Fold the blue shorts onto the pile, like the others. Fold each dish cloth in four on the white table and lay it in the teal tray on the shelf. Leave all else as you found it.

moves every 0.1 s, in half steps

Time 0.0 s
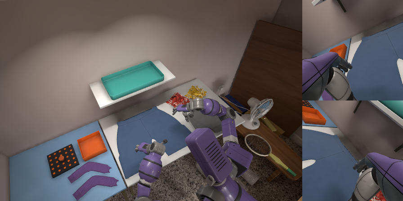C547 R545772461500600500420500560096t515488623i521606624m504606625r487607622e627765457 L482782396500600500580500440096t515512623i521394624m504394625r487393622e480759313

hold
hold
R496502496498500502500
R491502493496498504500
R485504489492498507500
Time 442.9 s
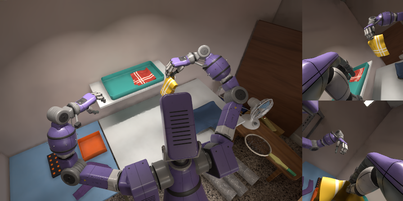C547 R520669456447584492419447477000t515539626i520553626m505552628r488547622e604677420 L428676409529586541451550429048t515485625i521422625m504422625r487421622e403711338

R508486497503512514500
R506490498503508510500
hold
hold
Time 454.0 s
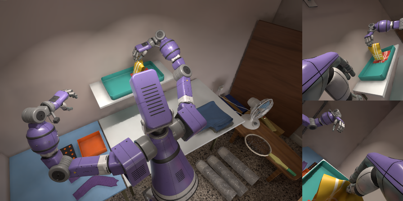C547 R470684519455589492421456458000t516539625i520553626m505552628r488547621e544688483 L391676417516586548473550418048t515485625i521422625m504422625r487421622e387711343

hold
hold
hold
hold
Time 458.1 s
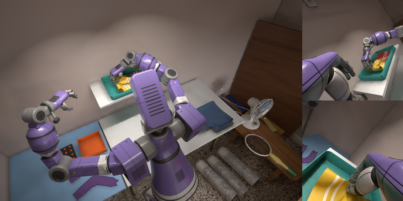C547 R432715498480598495411480458000t516539625i520553626m505552628r488547621e524694482 L391676417516586548473550418048t515485625i521422625m504422625r487421622e387711343

R500500502500500498500
hold
hold
hold
R494506496
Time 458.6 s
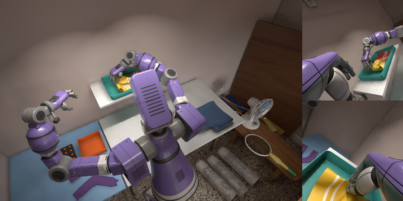C547 R432715499481598495411481458000t516539625i520553626m505552628r488547621e523694482 L391676417516586548473550418048t515485625i521422625m504422625r487421622e387711343

R489512493
R485516491498500500500
R485516491
R485516491498500498500e492500497
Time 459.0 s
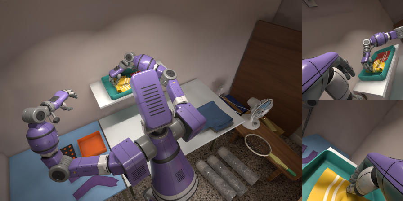C547 R429718497481598494411480459000t516539625i520553626m505552628r488547621e522696482 L391676417516586548473550418048t515485625i521422625m504422625r487421622e387711343

R487516491
R485514491498500496500
R487514491498500496500
R492508495
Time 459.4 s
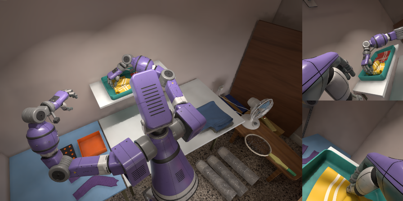C547 R427721495483598493411482459000t516539625i520553626m505552628r488547621e519696481 L391676417516586548473550418048t515485625i521422625m504422625r487421622e387711343

hold
R500500500
hold
R500500500500500498500t503535483i500480491m500486492
R502498502502500496500t502525489i500487494m499493495r499505501
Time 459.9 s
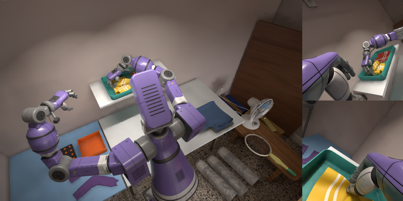C547 R426722495484598493411483459000t515539625i519553626m504551628r488547621e518696481 L391676417516586548473550418048t515485625i521422625m504422625r487421622e387711343

R502496502502500494500t501504496i501504499m500506497r499514501
R504496502504500494500t500490499i502514500m502514500r500515501
R504496502504500494500t500486499i501514499m502514499r500514499
R506496502504500494500t499485501m501512500r501509499
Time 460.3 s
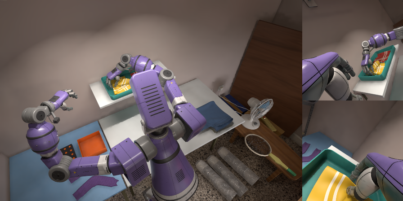C547 R427721495488599495410487459016t515533624i521565626m504563626r487562622e517694480 L391676417516586548473550418048t515485625i521422625m504422625r487421622e387711343

R504496502504500494500t500493500i500503499m500505499
R504496504504500494500i500499500m500501500
R504496504502500494500t500501500
R504498502502500496500m500499500
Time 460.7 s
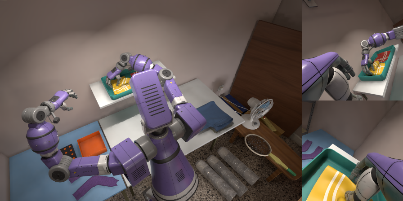C547 R428720496493600497409492458026t515526624i521567625m504567626r488567621e516692480 L391676417516586548473550418048t515485625i521422625m504422625r487421622e387711343

Rt500504500r500496500
Rt501509498i500496499m500497499r500495500
Rt501511498i500495499m500496499
R500496500t500497501i500501500m500501500r500503500
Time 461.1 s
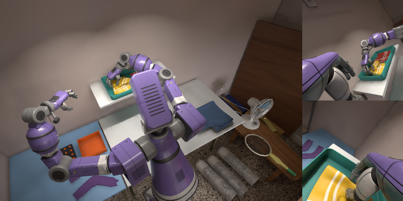C547 R428720496494600497409493458015t516534623i521564625m504565625r488563621e516692480 L391676417516586548473550418048t515485625i521422625m504422625r487421622e387711343

R500480500i500503501
R502460500
R504454502m500501500
R508456503500500502500
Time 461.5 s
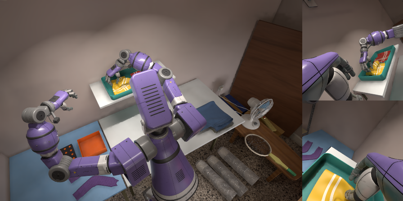C547 R429713496493600497409493458025t515527625i521567626m504567625r488567621e514689478 L391676417516586548473550418048t515485625i521422625m504422625r487421622e387711343

R517456507502500504500
R525458510504500506500
R533462514504500506500e534478504
R537470515502500506500e535484508
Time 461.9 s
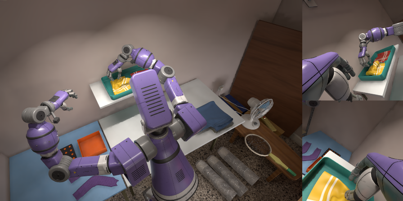C547 R433705498490600500410491458025t515527625i521567626m504567625r488567621e518685479 L391676417516586548473550418048t515485625i521422625m504422625r487421622e387711343

R539472517502500506500
R537482517500500504500
R539480517502500504500
R541486519502500504500
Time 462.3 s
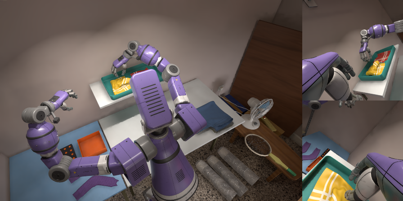C547 R441700502486599501410488458025t515527625i521567626m504567625r488567621e526684480 L391676417516586548473550418048t515485625i521422625m504422625r487421622e387711343

R545490519500500504500
R543494519500500504500
R529496512
hold
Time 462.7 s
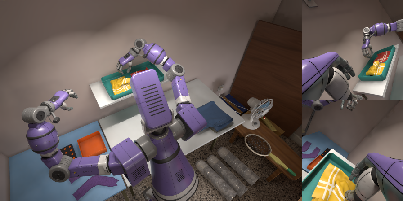C547 R450698505483599502410486458025t515527625i521567626m504567625r488567621e533685482 L391676417516586548473550418048t515485625i521422625m504422625r487421622e387711343

R500500500
R498500500500500500500
hold
hold
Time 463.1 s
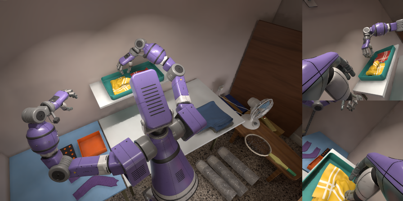C547 R449698505484599502410486458025t515527625i521567626m504567625r488567621e533685482 L391676417516586548473550418048t515485625i521422625m504422625r487421622e387711343

R501514486496500504500
R502528470491498509500e543526509
R505536464489498511500
R506536468487500513500
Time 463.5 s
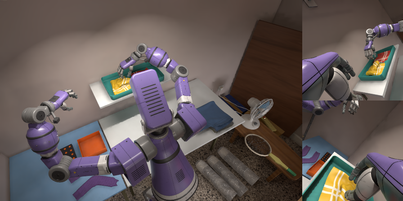C547 R450704499478597496412478458025t515527625i521567626m504567625r488567621e539689483 L391676417516586548473550418048t515485625i521422625m504422625r487421622e387711343

R504540476489500511500
R501544480489498509500
R499544482489498509500
R499546488491500509500
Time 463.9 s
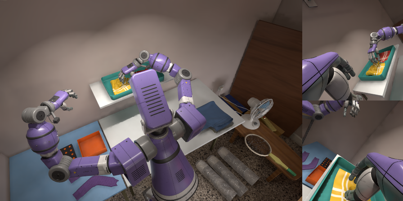C547 R450713495471595488414469460025t515527625i521567626m504567625r488567621e546697485 L391676417516586548473550418048t515485625i521422625m504422625r487421622e387711343

R498546500492500507500
R495540510e500518502
R495524510
hold
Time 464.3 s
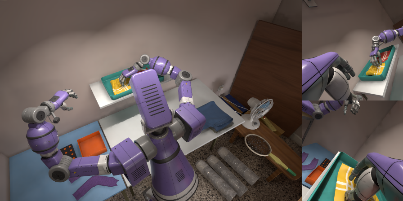C547 R449719496469594486415466461025t515527625i521567626m504567625r488567621e547702485 L391676417516586548473550418048t515485625i521422625m504422625r487421622e387711343

hold
R500500500
hold
R496500506
R491500515
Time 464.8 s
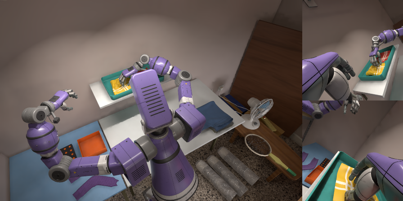C547 R449719497469594486415466461025t515527625i521567626m504567625r488567621e547702485 L391676417516586548473550418048t515485625i521422625m504422625r487421622e387711343

R488500523
R486500527
R486500529
R488500527
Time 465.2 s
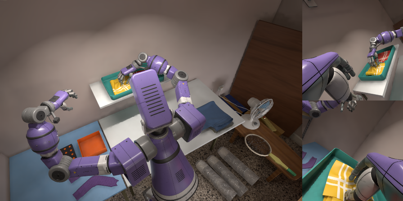C547 R446719503469594486415466461025t515527625i521567626m504567625r488567621e541702486 L391676417516586548473550418048t515485625i521422625m504422625r487421622e387711343

R486500527
R486500529
R486500529
R486500531
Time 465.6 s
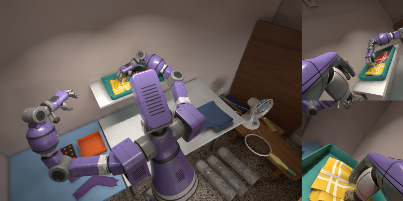C547 R443719509469594486415466461025t515527625i521567626m504567625r488567621e534701485 L391676417516586548473550418048t515485625i521422625m504422625r487421622e387711343

R486498531502500502500
R486498529
R490496527
R492494523504502500500
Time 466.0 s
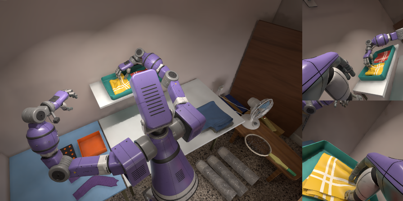C547 R440719515468594486415465460025t515527625i521567626m504567625r488567621e525700484 L391676417516586548473550418048t515485625i521422625m504422625r487421622e387711343

R493488519506502500500
R495480516510500499500
R497472516510500499500
R501468510510500501500
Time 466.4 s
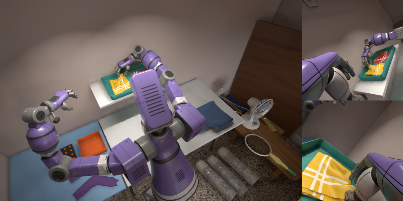C547 R439714518468595492415468459025t515527625i521567626m504567625r488567621e519696482 L391676417516586548473550418048t515485625i521422625m504422625r487421622e387711343

R502470506508500499500
R506472506506500498500
R508474501504500498500
R510474499504502498500
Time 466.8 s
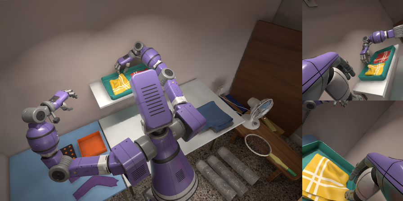C547 R440709519469595496415470457025t515527625i521567626m504567625r488567621e518692480 L391676417516586548473550418048t515485625i521422625m504422625r487421622e387711343

R512474497504502498500
R514474495504500498500
R518474495504500498500e524482500
R520474493504500498500
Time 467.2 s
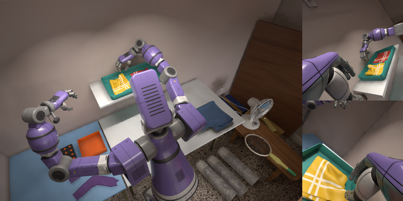C547 R444703518471596500414473457025t515527625i521567626m504567625r488567621e521689481 L391676417516586548473550418048t515485625i521422625m504422625r487421622e387711343

R521474488504500498500
R525478484504500498500
R521480486
R512488493
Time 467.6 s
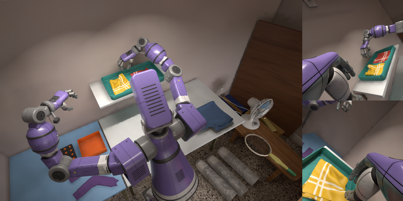C547 R448698516472596502413475457025t515527625i521567626m504567625r488567621e529687482 L391676417516586548473550418048t515485625i521422625m504422625r487421622e387711343

R502498498500500500500
hold
hold
R484504497
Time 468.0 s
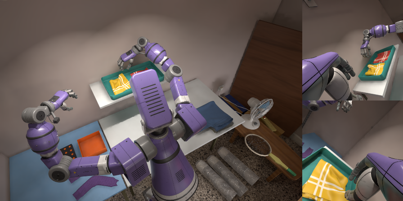C547 R448698516472596502413475457025t515527625i521567626m504567625r488567621e529687482 L391676417516586548473550418048t515485625i521422625m504422625r487421622e387711343

R468510494498500502500
R461514493498500504500
R464518495498500504500
R468518496498498504500
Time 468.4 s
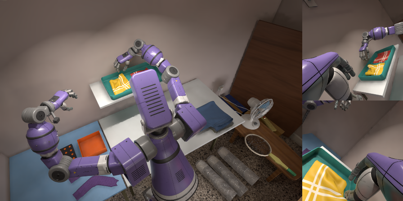C547 R440701514470595501414473457025t515527625i521567626m504567625r488567621e525688481 L391676417516586548473550418048t515485625i521422625m504422625r487421622e387711343

R472522496
R474522496500500504500
R478524498500500504500
R480528501498500504500
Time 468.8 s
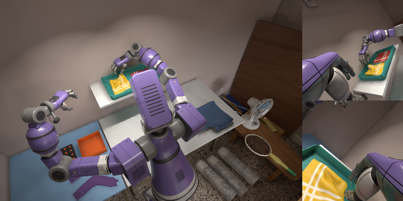C547 R435706513467595500415470456025t515527625i521567626m504567625r488567621e521691481 L391676417516586548473550418048t515485625i521422625m504422625r487421622e387711343

R482530501
R484534501
R488538501e502516502
R494536500500500502500e507516508
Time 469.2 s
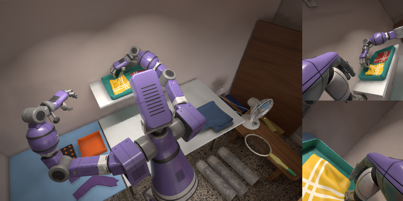C547 R432713514466594499415469457025t515527625i521567626m504567625r488567621e520695482 L391676417516586548473550418048t515485625i521422625m504422625r487421622e387711343

R500538500e513520509
R502538502e513522507
R502536502e512518505
R502524500
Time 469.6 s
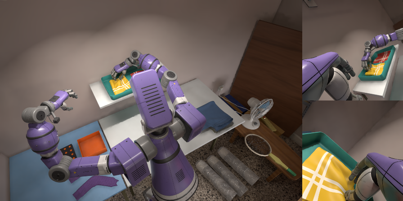C547 R432721514466594499415469457025t515527625i521567626m504567625r488567621e523699483 L391676417516586548473550418048t515485625i521422625m504422625r487421622e387711343

hold
hold
hold
R504500502t500499500
R506500504
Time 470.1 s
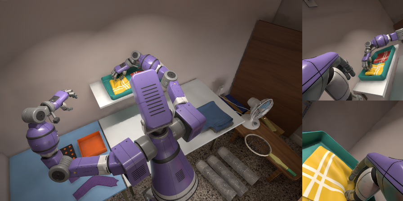C547 R433721514466594499415469457025t515528624i521567626m504567625r488567621e523700483 L391676417516586548473550418048t515485625i521422625m504422625r487421622e387711343

R508500505
R508500505
R508500505t500499500
R508500503
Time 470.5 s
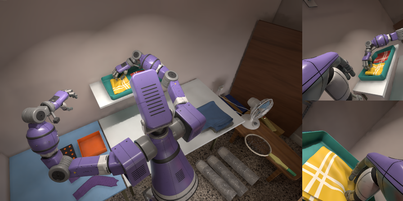C547 R435721515466594499415469457025t515527624i521567626m504567625r488567621e524700483 L391676417516586548473550418048t515485625i521422625m504422625r487421622e387711343

R508500503
R510500503t500499500
R510500503
R508500503t500499500
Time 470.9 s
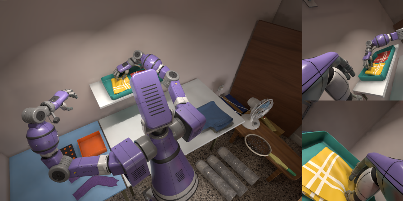C547 R437721516466594499415469457025t515527624i521567626m504567625r488567621e526700484 L391676417516586548473550418048t515485625i521422625m504422625r487421622e387711343

R504500504
hold
hold
hold
R500486498
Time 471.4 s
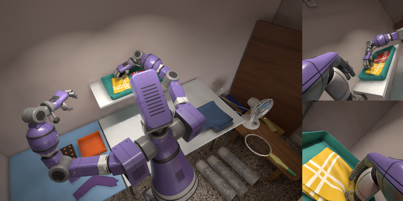C547 R437721516466594499415469457026t515527624i521567626m504567625r488567621e526700484 L391676417516586548473550418048t515485625i521422625m504422625r487421622e387711343

R498474498
R498466498500500498500
R496468496
R495466492502500496500t500501500
